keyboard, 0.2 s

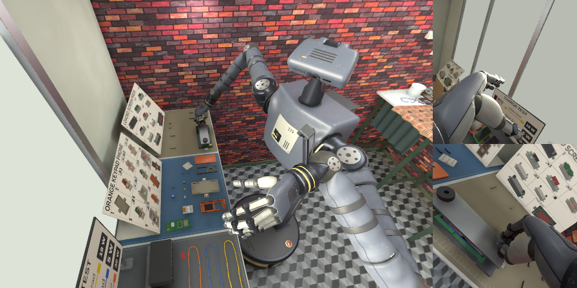R -86 896 1056, 0 100 -1, -93 -1 -38, 0, tips 27 49 118, 23 56 124, 6 62 125, -10 43 56, -22 42 51. L 44 397 218, -92 38 9, 23 35 91, 96, tips 15 12 123, 21 -106 124, 4 -106 125, -13 -107 122, -28 -104 102. Base. Camera 1805, 1 72 69, 100 -1 0

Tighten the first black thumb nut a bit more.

R> thumb 0 2 0 index -1 -2 0
